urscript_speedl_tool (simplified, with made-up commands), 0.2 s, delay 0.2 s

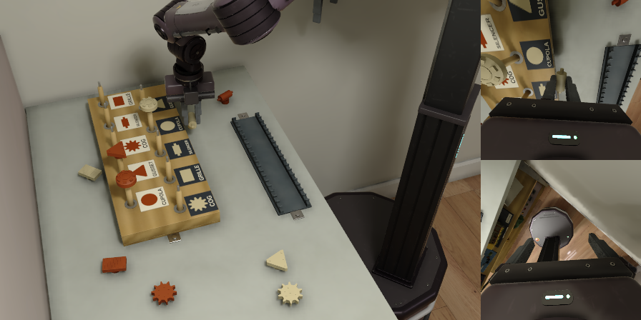R 235 799 1444, 0 100 0, 48 0 88, 110. L -115 908 1102, 0 100 0, 99 0 16, 18. Base. Camera 1788, 0 69 72, 100 0 0

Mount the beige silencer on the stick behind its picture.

right: speedl(in_tool([0.000, 0.000, 0.000, 0.00, 0.00, 0.00]), a=5)
right: rq_move(0)
left: speedl(in_tool([-0.089, -0.144, -0.107, -0.01, 0.00, -0.25]), a=5)
left: rq_move(254)
set_base([0.000, 0.000, 0.00])
